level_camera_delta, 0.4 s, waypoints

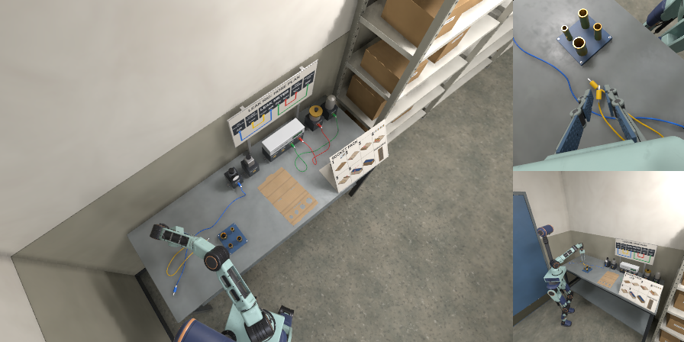R -457 1753 294, 44 90 -2, 14 -9 -99, 28. Base. Camera 2737, -5 92 38, 100 6 0

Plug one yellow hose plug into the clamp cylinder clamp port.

R491503504510533508500 B500500500
